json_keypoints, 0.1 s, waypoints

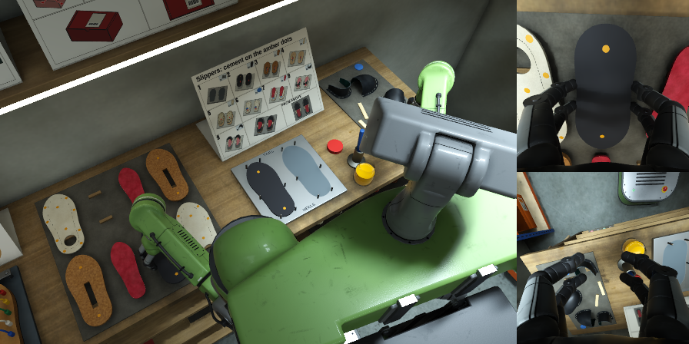R 427 -385 182, 0 0 -100, 0 100 0, 53, tips 18 -34 146, 18 35 146, -18 34 147, -18 -34 147. L 396 362 22, 0 0 -100, -19 98 0, 75, tips 18 47 147, 18 -44 147, -18 -48 147, -18 50 146. Base. Camera -146 271 1192, 51 -18 -84, -33 -94 0
{"right": {"points": [426.7, -384.7, 302.0, 426.8, -421.4, 182.1, 426.7, -348.8, 181.9], "thumb": [18.4, -34.0, 146.3], "index": [18.4, 34.7, 146.3], "middle": [-18.4, 34.3, 146.6], "ring": [-18.4, -34.5, 146.7]}, "left": {"points": [396.2, 361.6, 142.3, 387.2, 408.1, 22.4, 405.5, 315.2, 22.3], "thumb": [18.1, 46.9, 146.7], "index": [18.4, -43.7, 146.8], "middle": [-18.4, -48.0, 146.6], "ring": [-18.4, 50.4, 146.4]}, "base": [0.0, 0.0, 0.000]}

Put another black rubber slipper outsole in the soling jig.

{"right": {"points": [426.9, -385.2, 301.9, 427.2, -421.5, 182.0, 426.2, -349.1, 181.9], "thumb": [18.1, -34.5, 146.3], "index": [18.4, 35.0, 146.6], "middle": [-18.4, 34.5, 146.4], "ring": [-18.4, -35.1, 146.9]}, "left": {"points": [395.8, 361.4, 145.8, 388.6, 399.8, 25.7, 404.1, 322.5, 26.0], "thumb": [18.1, 29.8, 145.1], "index": [18.4, -16.9, 142.1], "middle": [-18.4, -21.2, 143.4], "ring": [-18.4, 22.5, 143.8]}, "base": [0.0, -0.2, 0.000]}
